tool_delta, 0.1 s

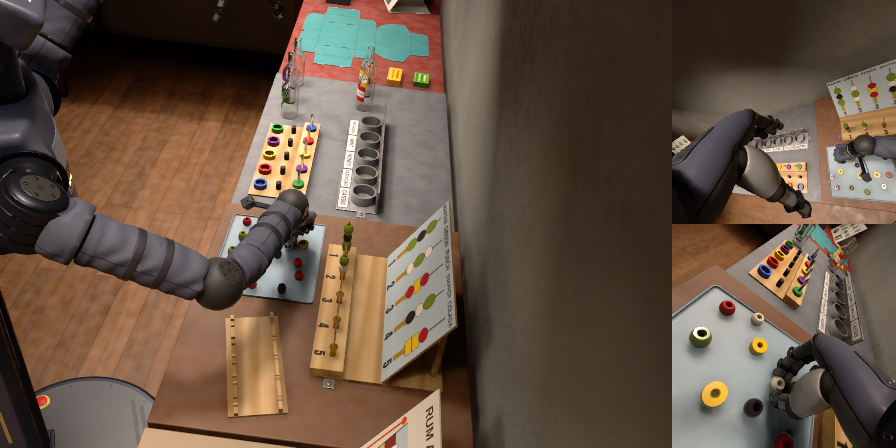R -17 1095 1242, 0 100 0, 14 0 99, 15, tips 15 28 125, 24 60 126, 7 57 126, -10 40 66, -21 39 60. L -121 525 1229, 0 100 0, -94 0 -33, 96, tips 15 12 123, 21 -106 124, 4 -106 125, -13 -107 122, -28 -104 102. Base. Camera 1977, 6 64 77, 100 -9 0

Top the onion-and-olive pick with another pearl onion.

R500499489500500503485t502523492i498489496m499494495r500500497l501500497 L500500500 B500500500
